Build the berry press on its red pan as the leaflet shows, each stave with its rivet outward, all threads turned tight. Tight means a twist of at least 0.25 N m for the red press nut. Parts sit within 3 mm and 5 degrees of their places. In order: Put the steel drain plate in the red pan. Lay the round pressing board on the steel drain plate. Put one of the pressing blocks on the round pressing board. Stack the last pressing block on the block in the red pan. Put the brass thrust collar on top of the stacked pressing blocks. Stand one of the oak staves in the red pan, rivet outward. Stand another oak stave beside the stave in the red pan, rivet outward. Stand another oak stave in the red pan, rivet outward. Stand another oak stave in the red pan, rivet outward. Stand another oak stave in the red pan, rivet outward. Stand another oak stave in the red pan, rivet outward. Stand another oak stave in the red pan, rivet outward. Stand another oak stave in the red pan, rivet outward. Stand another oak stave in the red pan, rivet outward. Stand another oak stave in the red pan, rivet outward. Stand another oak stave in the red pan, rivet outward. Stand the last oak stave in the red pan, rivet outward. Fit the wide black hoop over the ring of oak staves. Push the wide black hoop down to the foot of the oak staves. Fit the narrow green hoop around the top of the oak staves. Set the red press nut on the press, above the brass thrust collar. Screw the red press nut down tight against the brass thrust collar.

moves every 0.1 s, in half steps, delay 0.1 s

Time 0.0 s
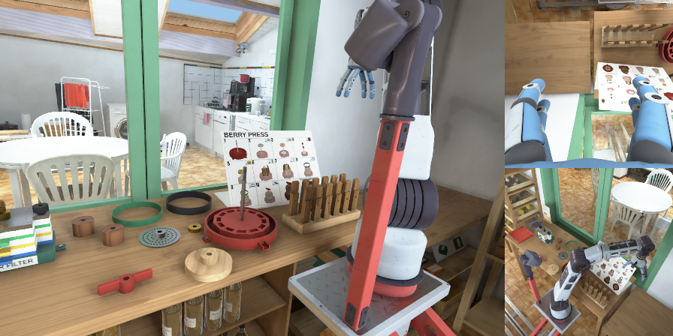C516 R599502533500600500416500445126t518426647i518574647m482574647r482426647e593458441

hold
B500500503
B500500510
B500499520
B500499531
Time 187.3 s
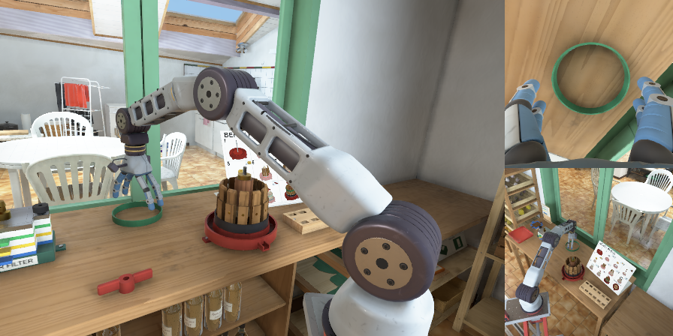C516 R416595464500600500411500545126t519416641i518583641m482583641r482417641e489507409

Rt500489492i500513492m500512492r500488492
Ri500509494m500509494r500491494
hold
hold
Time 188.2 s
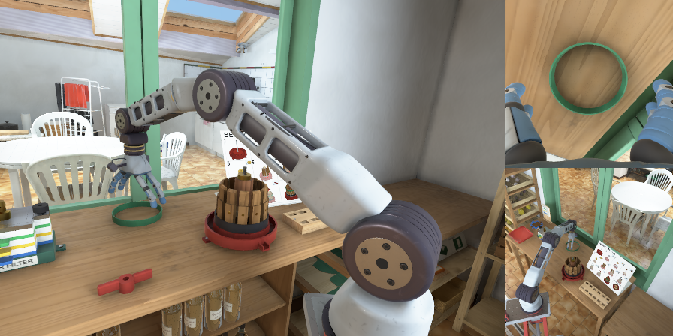C516 R415596464500600500411500546126t519408635i518593634m482593634r482407634e488508409

R503552503t500511508i500489508m500489508r500511508
R502550501t500511507i500488508m500488508r500511508
R502536501t500509505i500488507m500488507r500510507
R498518499500498500500t500497498i500488505m500488505r500510505
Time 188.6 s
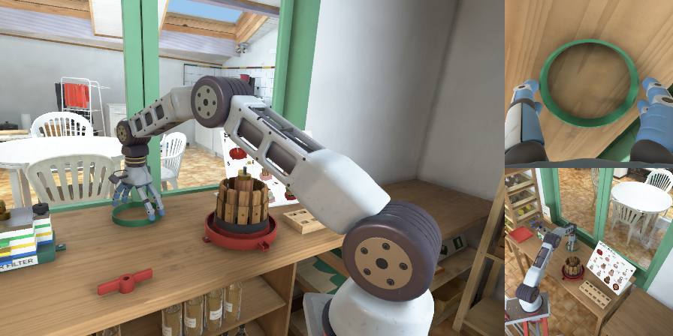C516 R416605464500600500411500546126t519420643i518583642m482583642r482417641e487511410

R500512500t500504500i500490504m500489504r500509503
Rt499519506i500469509m500469509r500531508
Rt500536509i500450509m500450509r500554509
Rt500539508i500441507m500441507r500562507
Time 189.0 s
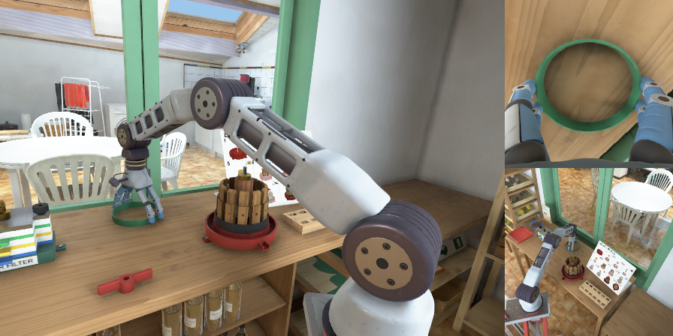C516 R416606465499600500411499545126t519421643i518580643m482580643r482420643e487512411

hold
Rm500441507r500560506
R501506498
R502492499t498538507i500441506
R509472498
R531438494
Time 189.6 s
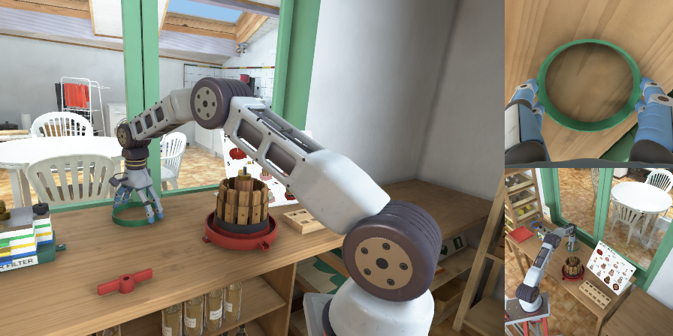C516 R416605464500600500411500545126t520422643i518580643m482580643r482421643e488510410

R557412489
R582402484
R595406482
R601408481
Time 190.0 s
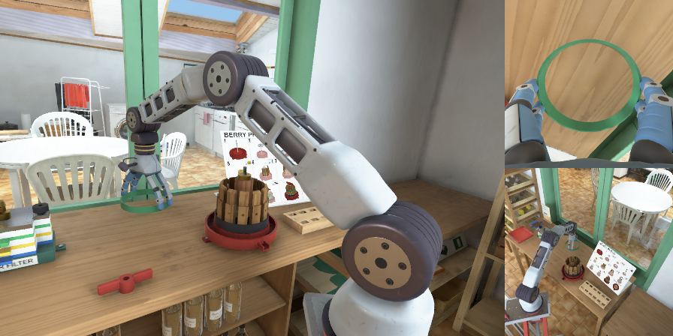C516 R428589462500600500411500545126t520422643i518580643m482580643r482421643e500491405

R603410482
R604410480
R604410480
R601410481
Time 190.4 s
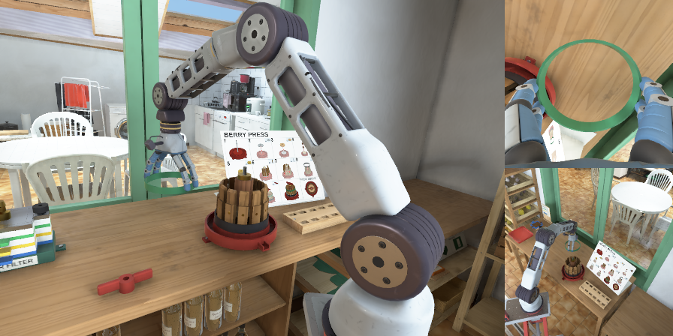C516 R447573459499600500411499545126t520422643i518580643m482580643r482421643e513477399

R601412481
R607418481
R612432478
R621464479
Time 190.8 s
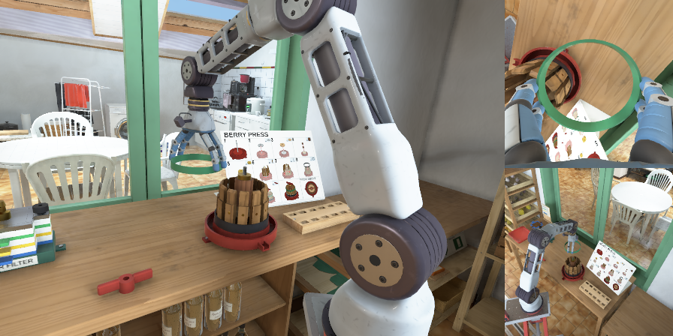C516 R471554454499600500411499545126t520422643i518580643m482580643r482421643e534462386

R623500477
R610542480
R587566481t498539507i501442507m501441507r501559506
R555564489
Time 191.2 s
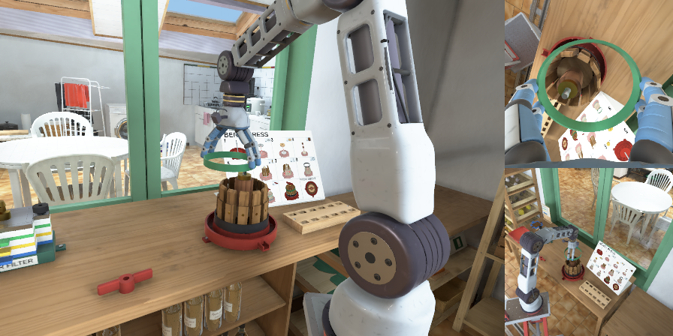C516 R494556450499600500411499545126t520422643i518580643m482580643r482421643e545457378

R531540494
R513520498
R507510498
hold
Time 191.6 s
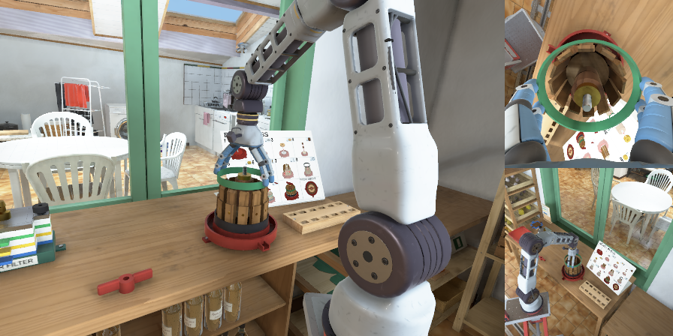C516 R500564449500600500411500545126t519422643i518580643m482580643r482421643e546457379

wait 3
Rt498540507i501442507m501441507r501559506
Ri501443507m501441507r501558506
Ri501443507m501441507r501558506
Ri501443507m501441507r501558506
Ri501443507m501441507r501558506
Ri501443507m501441507r501558506
R502500501i501443507m501441507r501558506
R502506501i501443507m501441507r501558506
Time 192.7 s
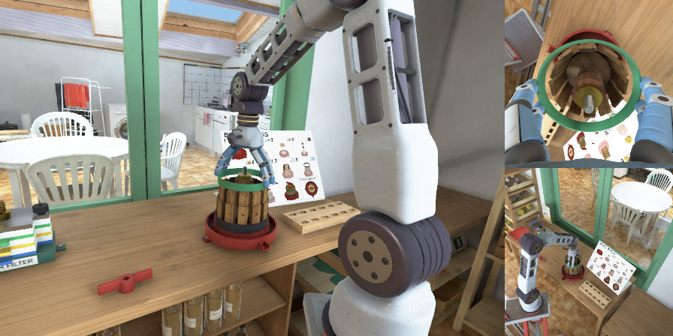C516 R500565449500600500411500545126t519422644i518580643m482580643r482421643e546457379

R502512499i501443507m501441507r501558506
R501516498i501443507m501441507r501558506
R500518500499498502500i501443507m501441507r501558506
R500522500499494502500i502443507m502441507r502558506
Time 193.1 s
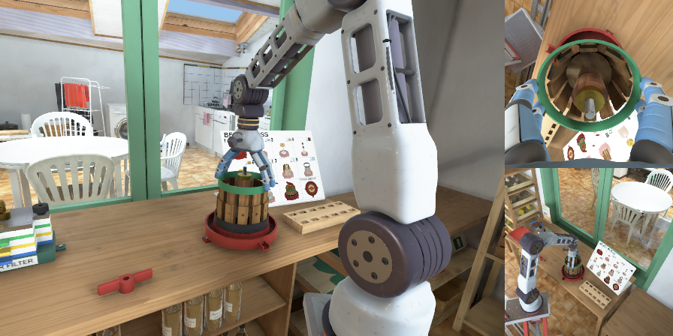C516 R501567449500600500411500545126t519421643i518580643m482580643r482421643e545457380

R500528500500490500500t498541507i502443507m502442507r502558506
R500534500499494498500i502443507m502441507r502558506
R500530500500502500500i502443507m502442507r502558506
R500526500500510500500i502443507m502441507r502558506
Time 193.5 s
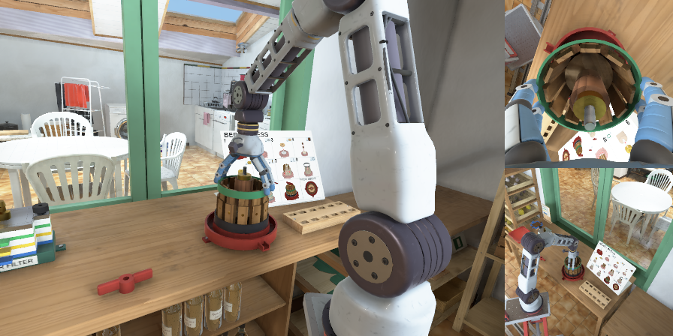C516 R500571448499600500409499542126t519422644i518580643m482580643r482421643e544458381

R500524500498514499500i502443507m502441507r502558506
R502524501498512499500i502443507m502441507r502558506
R502524501i502443507m502441507r502558506
R502524501498500499500i502443507m502441507r502558506
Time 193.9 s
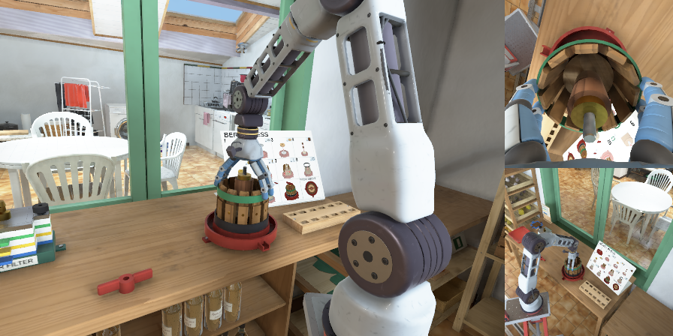C516 R500573449499600500412499547126t519422644i518580643m482580643r482422643e544458382

R502524501498496499500i502443507m502441507r502558506
R500520500499496498500t499537507i500439506m500439507r500560506
hold
hold
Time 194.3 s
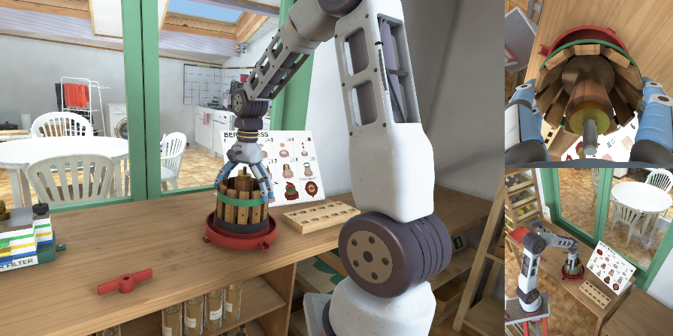C516 R500576449499600501411499545126t520422643i518580643m482580643r482421643e543459383

R502510501498498499500
hold
hold
R502508501t499529507i500452508m500451509r500548508
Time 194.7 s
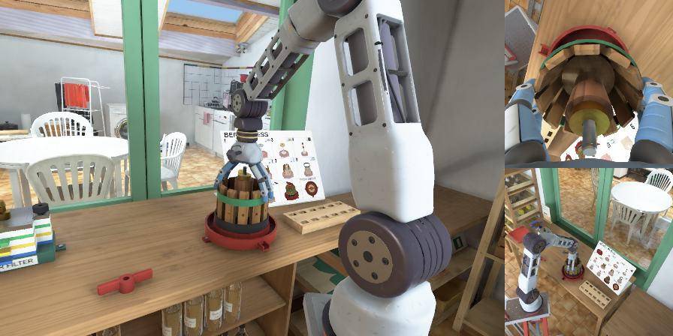C516 R500576449499600501411499545126t520422643i518580643m482580643r482421643e543459383

Rt500511504i500482506m500482506r500518506
Rt500499500i500500501m500500501r500500501
Ri500501500m500501500r500499500
Rt500500499
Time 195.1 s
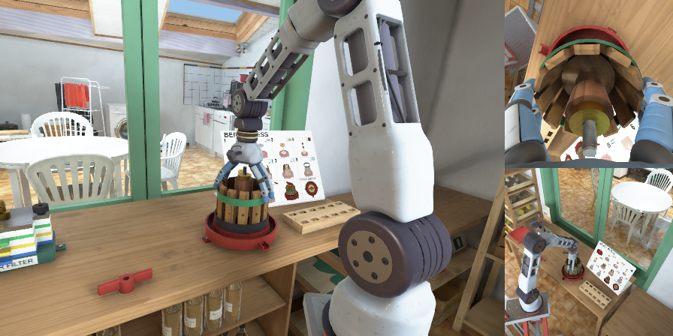C516 R500576449499600500411499545126t520419643i518583642m482583642r482418642e543459383

R502504501t500500499i500499500m500499500r500501500
R502490501t500498499i500500499m500500499r500499499
R500474500t499493495i500504496m500504496r500494495
R500450500t499490493i500509492m500510492r500489491
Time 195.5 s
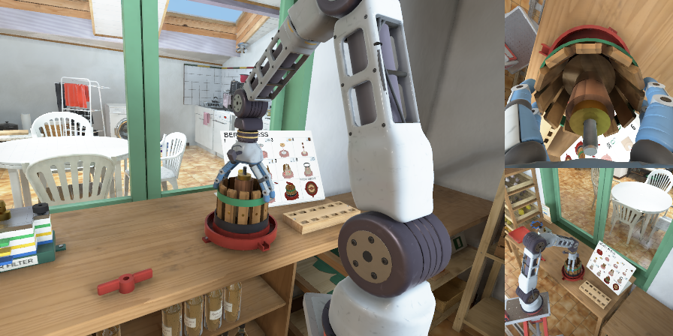C516 R501574449500600500411500545126t520416641i518584641m482584640r482417641e543458383

R500436500t499490493i500512492m500513492r500487492
R500442500t499490493i500513492m500513492r500486492
R500460500t499490492i500512493m500510494r500489493
R500480500m500506496
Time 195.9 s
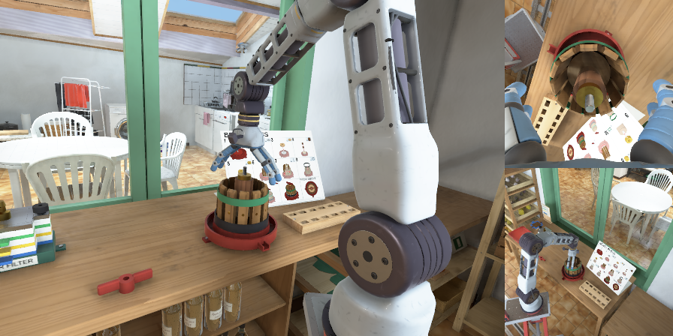C516 R501564449499600500410500545126t519405632i518597632m482598632r482402632e546457379

R500492500t500496496
hold
hold
hold
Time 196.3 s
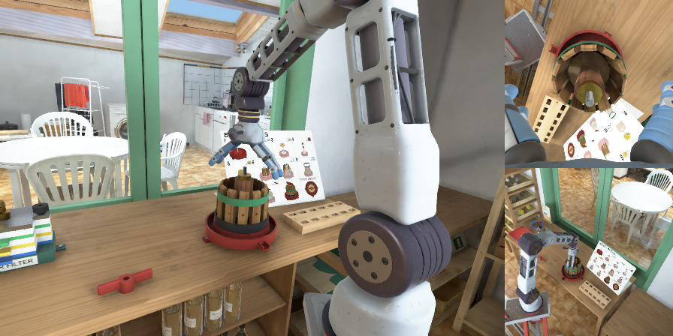C516 R501562449500600500410500545126t519399627i518603628m482602629r482399630e547456378

hold
hold
hold
R495486494500502500500t500504503i500495503m500496502r500504502
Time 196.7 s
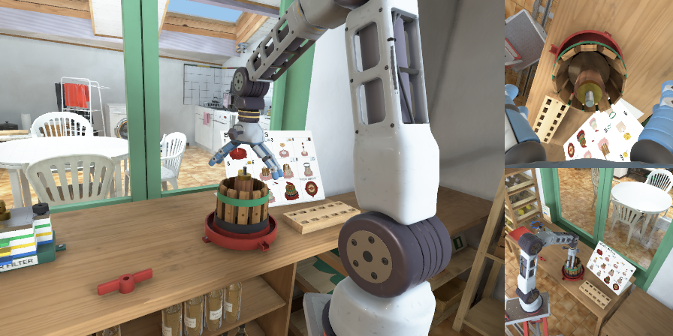C516 R501562449500600500410500545126t519399627i518603628m482602629r482399630e547456378

R487476486500504500500t500507507i500491506m500492505r500508505
R469490464500506500500t500510509i500489507m500489507r500510507
R450516442500510500500t500511509i500489507m500490507r500511507
R434536420500514500500t500511508i500489507m500489507r500511507
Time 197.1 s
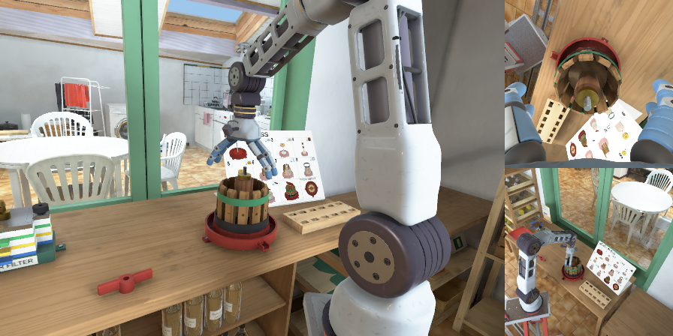C516 R496560444500600500412500548126t519408635i518593634m482593634r482408635e547456375

R426542412500516500500t500511508i500490507m500490507r500509506
R419548406500516500500t500511507i500490507m500490507r500509506
R420550404499516502500t500511505i500489506m500489506r500510506
R420550404499518502500t500510503i500488505m500488505r500512505
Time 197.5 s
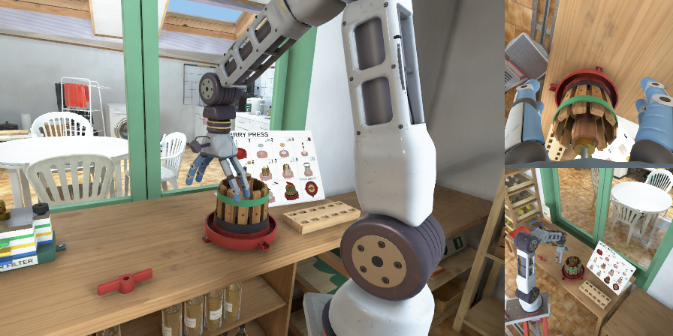C516 R479570423500600500419500558126t519424645i518580644m482580644r482421644e540456372

R421548404499518502500t500507501i500488503m500488503r500512503
R420548404498516501500i500490501m500490501r500511501
R420548404498516501500t500502500i500491500m500491500r500510500
R419550406500518500500t500503500i500491500m500491500r500509500
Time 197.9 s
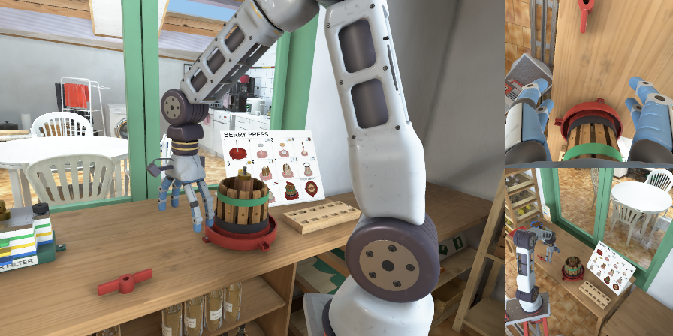C516 R465579406500600500425500567120t519431647i518567647m482567647r482434647e533458370

R419548406500518500500t500506500i500490500m500490500r500510500
R422546409499516502500t500508500i500489500m500489500r500510500
R430542417499514502500t500510500i500489500m500489500r500511500
R449530439499510502500t500510500i500489500m500489500r500511500
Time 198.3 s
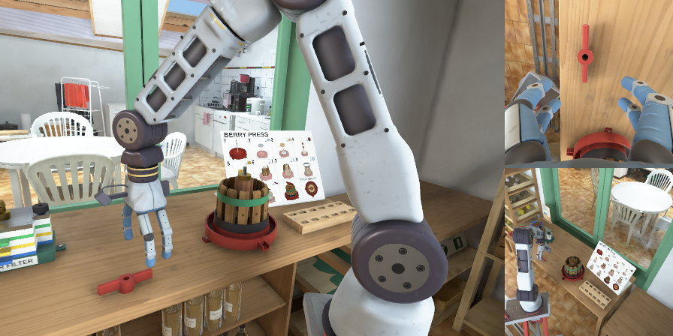C516 R449588387500600501434500575099t519439647i518554646m482554647r482446647e519463367

R467520463498506501500t500509500i500489500m500489500r500511500
R484508483498504501500t500508500i500489500m500488500r500511500
R492504491t500508500i500488500m500488500r500511500
R497500495t500509500i500488500m500488500r500512500
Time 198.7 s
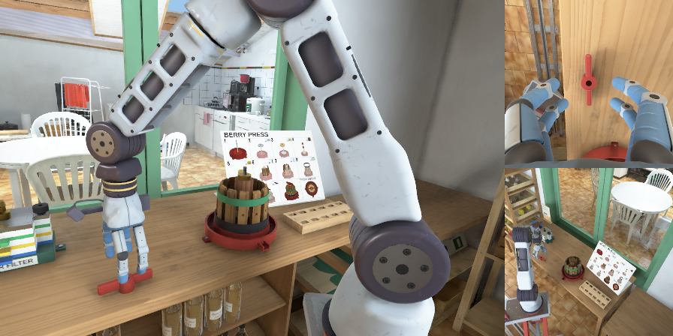C516 R443592379500600500438500578072t519451647i518539646m482539647r482461647e511466364

Rt500510500i500495500m500495500r500505500
Rt500509500i500495500m500495500r500505500
Rt500509500i500496500m500497500
Rt500505500i500497500
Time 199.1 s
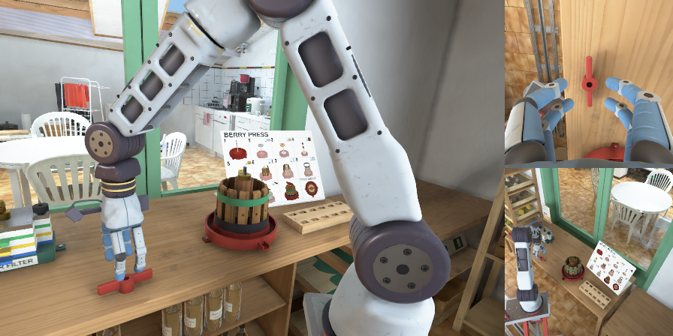C516 R442592379500600500437500578052t519463647i518532647m482532647r482468647e511466364

Rt500505500
Rt500503499i500496499m500496499r500505499
Rt500511498i500484496m500484496r500516496
R500504500t500503500i500498500m500498500r500502500
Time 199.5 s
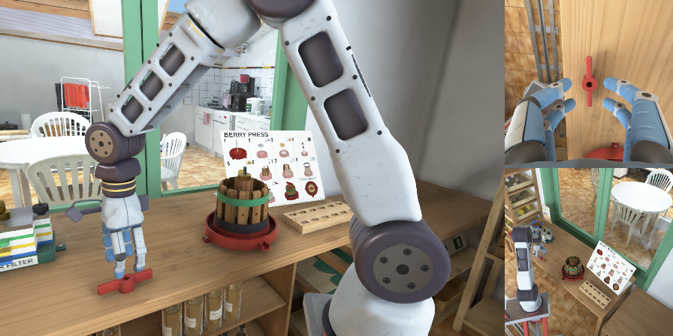C516 R442592379500600500437500578039t519470646i518526645m482526646r482475646e511466364

R501512502t500503501i500499501m500499501r500501501
R503526503t500504501i500500502m500500502r500500502
R503544503502502501500t500508500i500493501m500493501r500506500
R502556501t500510500i500490500m500490500r500510500
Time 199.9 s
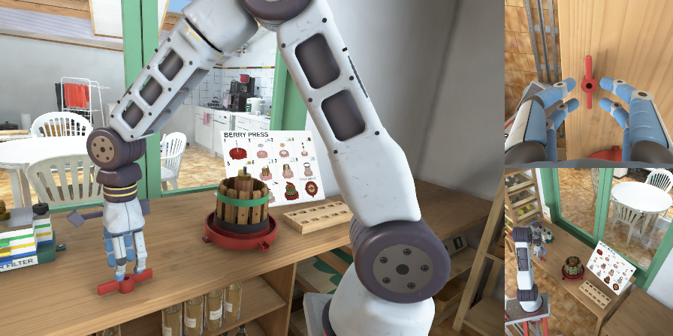C516 R443597380500600500438500578029t519477647i518522647m482522647r482478647e509468365

R502550501t500511500i500489500m500489500r500511500
R502534501t500505500i500495500m500494500r500505500
R502518501t500505500i500495500m500495500r500505500
Rt500507497i500490496m500490496r500510496
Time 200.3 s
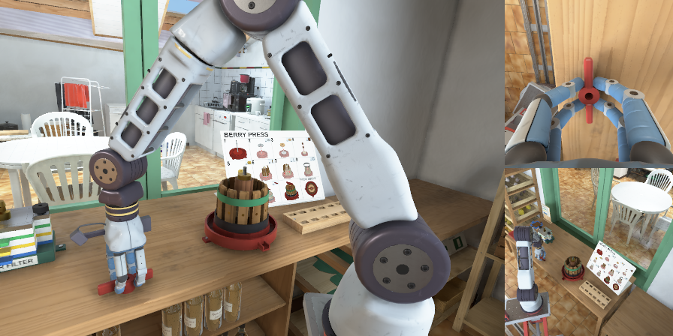C516 R443605380500600500438500579012t519486647i518514647m482513647r482486647e504471366

Rt500514494i500480491m500480491r500521491
Rt500517491i500475486m500475486r500526486
Rt500516492i500476487
Rt500515493i500478489m500477488r500523488
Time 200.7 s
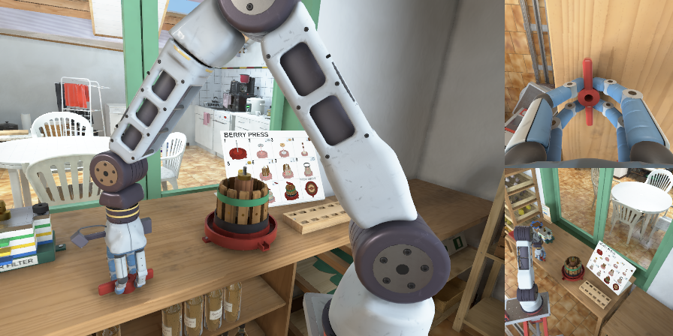C516 R443605380500600500438500579006t519489645i518511646m482511646r482489646e504471366

Rt500514493
R499496502
R501480502i500479489
R506462508
R526440526
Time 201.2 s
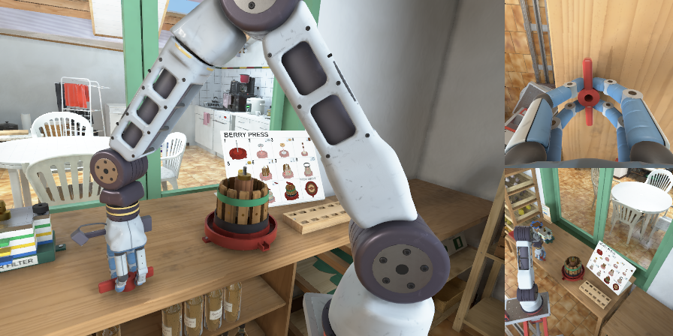C516 R444602380500600501438499579006t519489645i518511646m482511646r482489646e506469366

R550428550
R571422571t500516492i500475487m500475486r500526486
R581428580t500519490i500472484m500472483r500529483
R586432585t500521489i500470482m500469481r500532481
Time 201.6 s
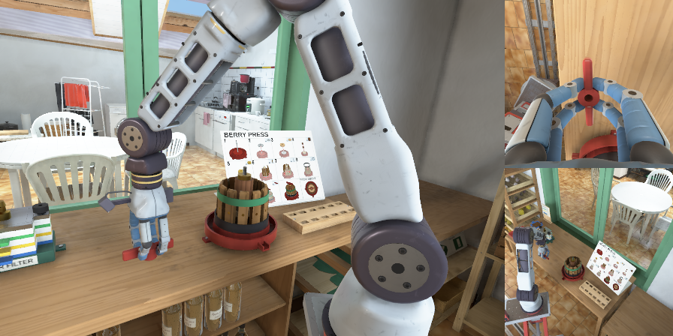C516 R456587393499600500438499579006t519489645i518511645m482511646r482489646e523461368

R588434586
R585434587
R585434587t500520489m500470482
R585432587
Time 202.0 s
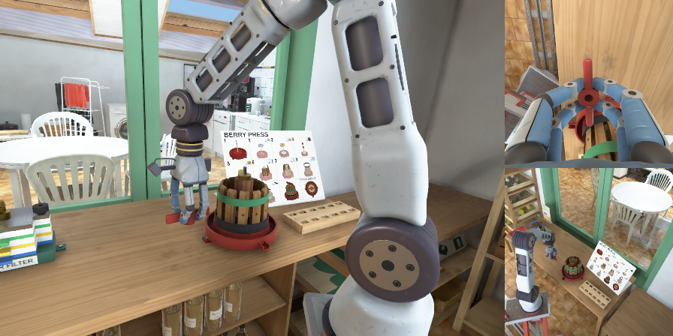C516 R472576408499600500438499579005t519489645i518511645m482511646r482489646e535457369

R587432588
R587432588
R587434588
R585434587
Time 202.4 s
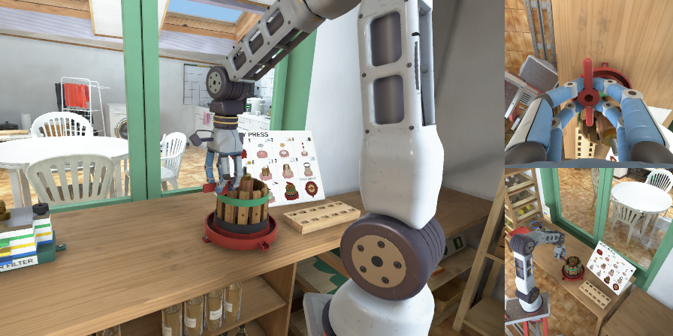C516 R492560428499600500438499579005t519489645i518511645m482511646r482489646e549454367

R584434585
R577438579
R567448569
R546474549
